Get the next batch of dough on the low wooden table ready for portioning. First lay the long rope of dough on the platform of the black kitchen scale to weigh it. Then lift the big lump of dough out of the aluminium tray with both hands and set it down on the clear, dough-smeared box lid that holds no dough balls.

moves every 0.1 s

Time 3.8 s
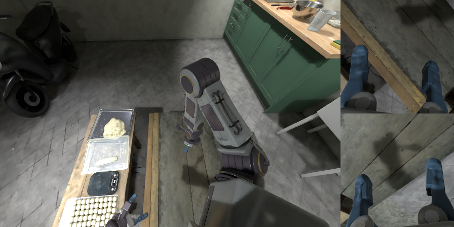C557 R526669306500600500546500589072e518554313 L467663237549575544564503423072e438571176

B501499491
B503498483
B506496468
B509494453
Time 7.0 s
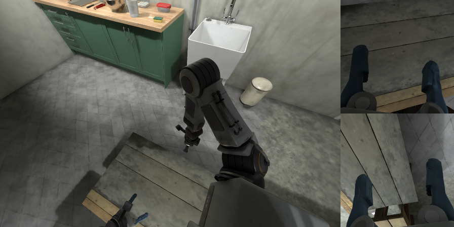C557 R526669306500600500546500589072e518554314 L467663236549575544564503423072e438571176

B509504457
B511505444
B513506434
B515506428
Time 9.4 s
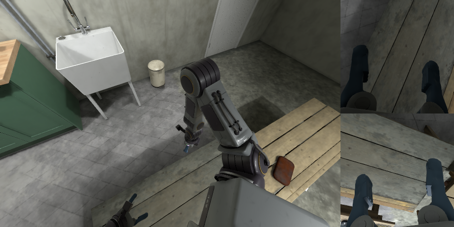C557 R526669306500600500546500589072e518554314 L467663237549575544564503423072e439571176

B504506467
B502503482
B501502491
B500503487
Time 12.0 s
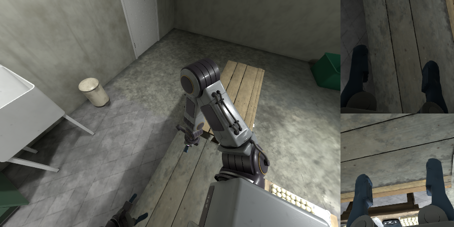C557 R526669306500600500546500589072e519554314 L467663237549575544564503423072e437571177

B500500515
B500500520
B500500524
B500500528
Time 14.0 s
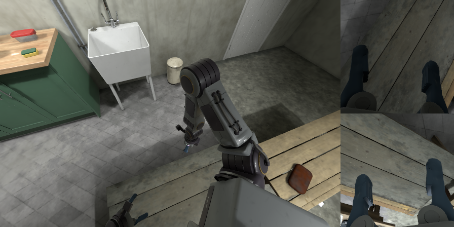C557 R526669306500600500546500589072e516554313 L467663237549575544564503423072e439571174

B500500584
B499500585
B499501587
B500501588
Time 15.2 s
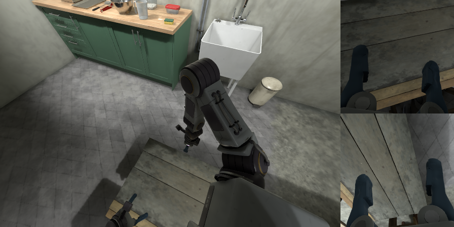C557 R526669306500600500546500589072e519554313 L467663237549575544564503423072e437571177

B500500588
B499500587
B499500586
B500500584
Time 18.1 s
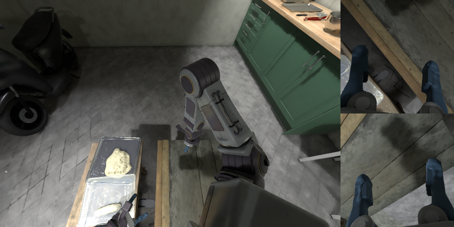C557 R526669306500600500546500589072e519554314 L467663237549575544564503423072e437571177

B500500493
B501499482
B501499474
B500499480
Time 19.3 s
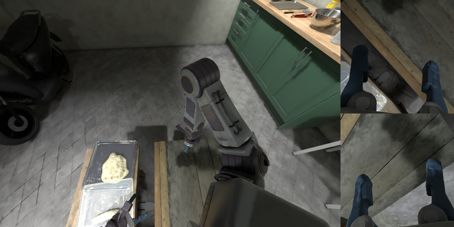C557 R526669306500600500546500589072e519554314 L467663237549575544564503424072e438571177

L487502497499486498500
L478503495498476497500
L472503493497470496500
L467503492497465495500
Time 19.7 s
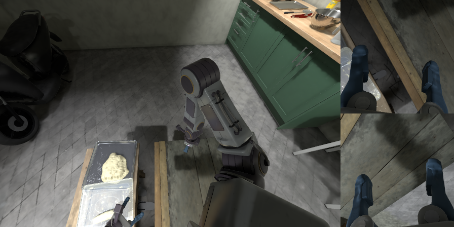C557 R526669306500600500546500589072e519554314 L460664235538575554583499444072e437572171

L465504491497463495500
L464504491497462495500
L464504491496461495497
L464504491496461495500
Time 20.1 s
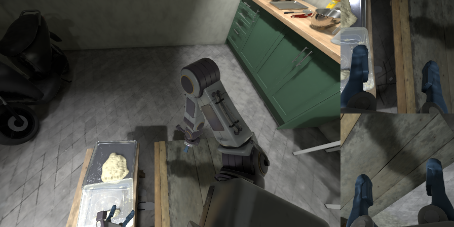C557 R526669306500600500546500589072e519554314 L447665232516576563599491486072e437574161

L464505490496461495500
L463505489496461495500
L463505489496461495500
L463504489496461495500
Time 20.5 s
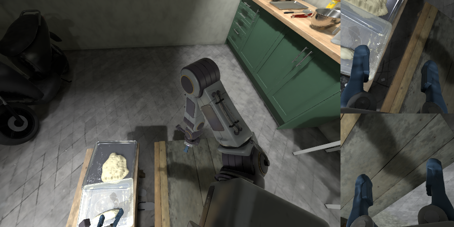C557 R526669306500600500546500589072e519554314 L435667228492578561594485532069e437576157

L464504489496461495500
L464504489496461496500
L464504489496461496497
L464504489496461496500
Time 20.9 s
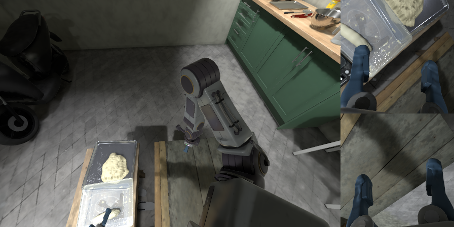C557 R526669306500600500546500589072e519554314 L423668224471582549569482571069e437576158

L464505488496461495500
L465505488496461495500
L465504488496461495500e497507519
L467504490496462496500e496526507
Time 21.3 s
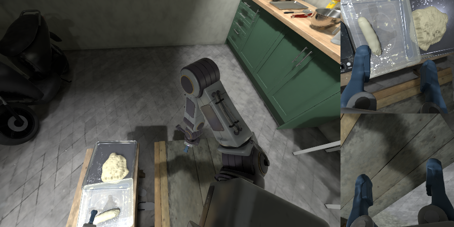C557 R526669306500600500546500589072e519554314 L412670221459586532535482592066e436576164

L469503490496464496500e496550493
L473503489496469496500e499559489
L478503488497474496500e502553493
L486503490497483498500e503536500
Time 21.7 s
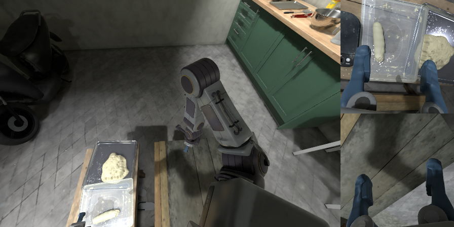C557 R526669306500600500546500589072e519554314 L402671217455589511494485599066e435593162

hold
L499500499499498500500
hold
L500500500
hold
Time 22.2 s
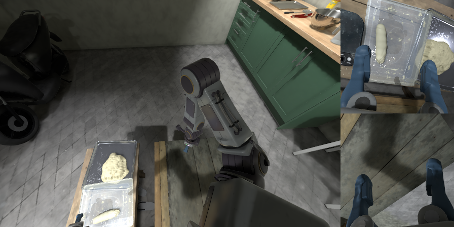C557 R526669306500600500546500589072e519554314 L401671216455589508490486599066e436598162

hold
R500501500 L500501500
R500505500e500505500 L500505500e500505501
R500511500e500511500 L500511500e500511501
R500518500e500518499 L500518500e500518500
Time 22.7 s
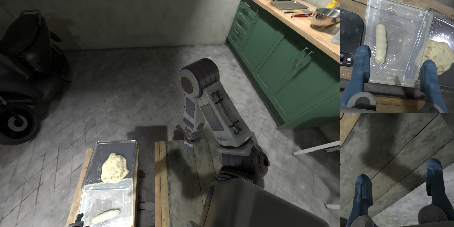C557 R526670306500600500546500589072e519554314 L401672216455589508490487599066e436598162

R500524500e500524500 L500524500e500524500
R500530500e498530502 L500530500e500528501
R500532500e498533503 L500532500e500529501
R500530500e498531502 L501530501e500528501
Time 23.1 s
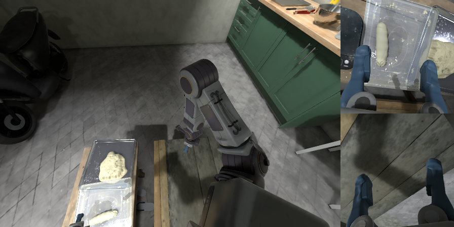C557 R526670306500600500546500589072e518557314 L401672216455589508490487599066e436599162

R500527500e499528501 L500527500e500527500
R500524500e500525500 L500525500e500525500
R500524500e501523500 L500524500e500524500
R500525500e501525500 L500524500e500525500
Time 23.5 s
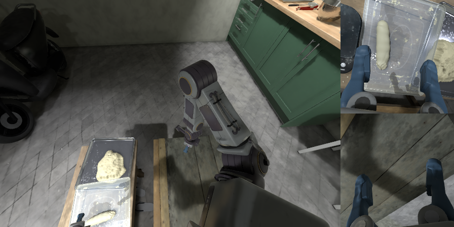C557 R526671306500600500546500589072e518556315 L401673216455589508490486599066e436599162

R500526500e500526500 L500526500e500526500
R500525500e500525499 L500525500e500525500
R500525500e500525499 L500526500e500526500
R500526500e500526500 L500526500e500526500
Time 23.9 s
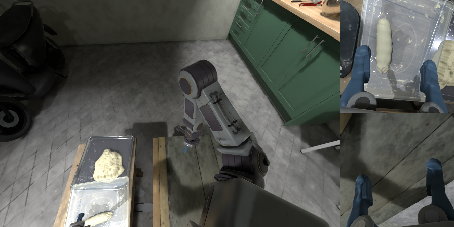C557 R526671306500600500546500589072e518556314 L401673216455589508490486599066e436598162

R500526500e500526500 L500526500e500526500
R500526500e500526500 L500525500e500526500
R500526500e500526500 L500525500e500526500
R500525500e500525500 L500525500e500526500
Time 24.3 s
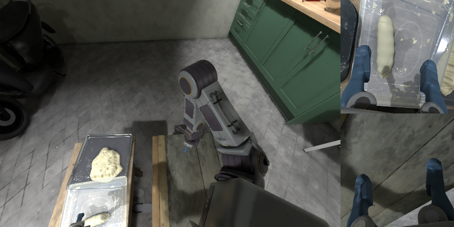C557 R526671306500600500546500589072e518556314 L401673216455589508490486599066e436598162

R500525500e500525500 L500526500e500525500
R500524500e500524500 L500525500e500525500
R500523500e501523499 L500523500e500523500
R500519500e503518497 L500519500e500522499
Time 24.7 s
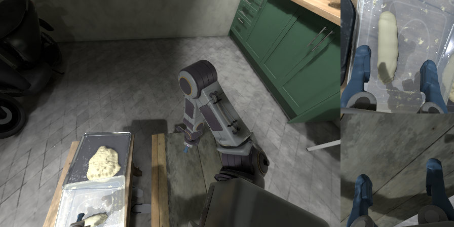C557 R526671306500600500546500589072e518557314 L401673216455589508490486599066e436599162

R500513500e503513497 L500513500e500516499
Re502506498
hold
R500501500
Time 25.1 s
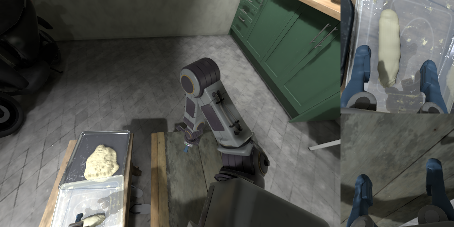C557 R526669306500600500546500589072e519554314 L401671216455589508490486599066e436597162

hold
hold
L501514499
L501527498
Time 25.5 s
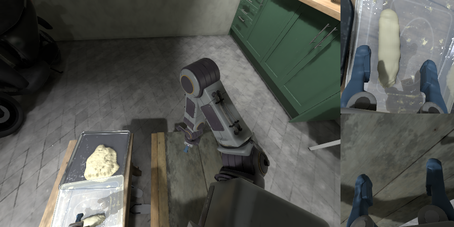C557 R526669306500600500546500589072e519554314 L401672216455589508490486599066e436598162

L501536499
L500535499
L498532500
L498528500
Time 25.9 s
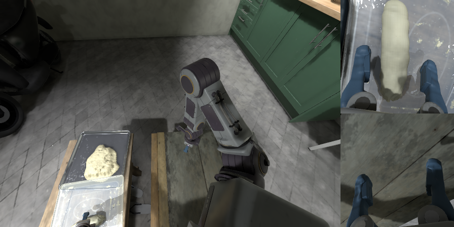C557 R526669306500600500546500589072e519554314 L401684216455589507490487599066e437604164

L498519500
L499510500
hold
L500501500500500500460
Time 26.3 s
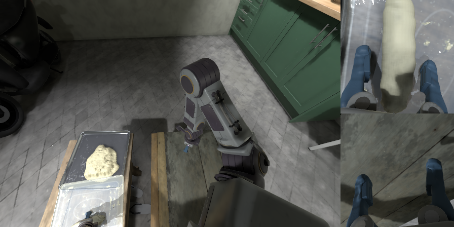C557 R526669306500600500546500589072e519554314 L400689216455589508490487599066e437606165

L500500500500500500460
L500500500500500500460
L500500500500500500460
L500500500500500500463
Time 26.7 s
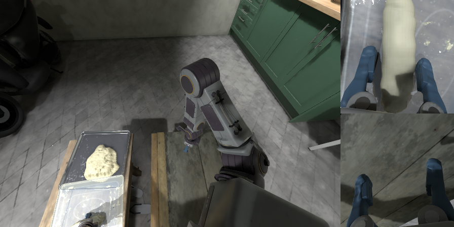C557 R526669306500600500546500589072e519554314 L400689216455589508490487599053e437606165

hold
hold
hold
hold
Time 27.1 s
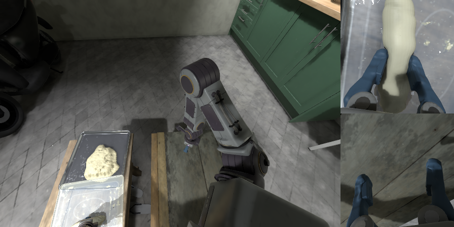C557 R526669306500600500546500589072e519554314 L400689216455589508490487599021e437606165

hold
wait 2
L500486500500504500500
L500471499499508501500
L499455495498513501500
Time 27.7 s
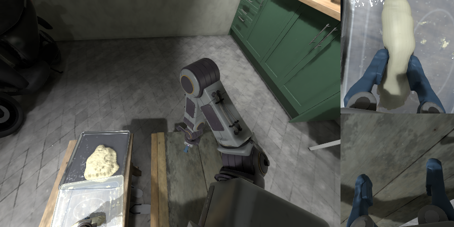C557 R526669306500600500546500589072e519554314 L401685216455589509494487599021e437604163

L499450490497516501500
L499458484497518501500
L500472480497520502500
L500486477496521502500
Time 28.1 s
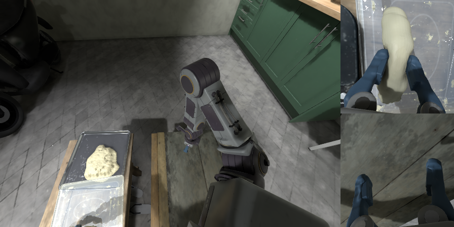C557 R526669306500600500546500589072e519554314 L400672213456589514511490599021e437595153

L500493476496521502500
L500497473496521502500
L499499469497522502500
L499500466497522502500
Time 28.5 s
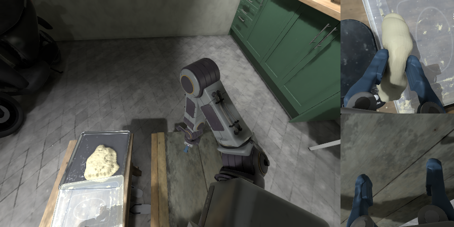C557 R526669306500600500546500589072e519554314 L400669203459588522539495592020e441593142

L500500464497522502500
L500500465497521502500
L500500465497521502500
L500500466496521502500
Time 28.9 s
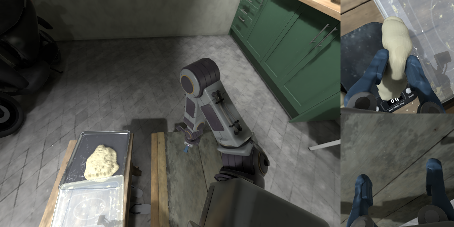C557 R526669306500600500546500589072e519554314 L400669191463588528561500579020e447591131

L500500467496520502500
L500500473497517501500
L500500479498513501500
L499500487499508501500
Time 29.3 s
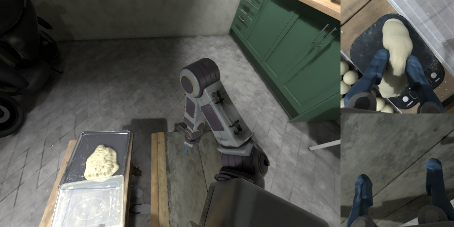C557 R526669306500600500546500589072e519554314 L400669181468589532576504565020e452591125

hold
L500500498
hold
hold
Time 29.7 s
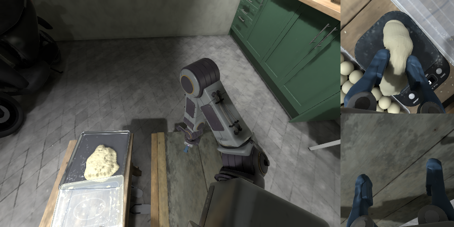C557 R526669306500600500546500589072e519554314 L400669179469589533578505562020e453591124

L500511500
L500521500
L500530500
L500531500
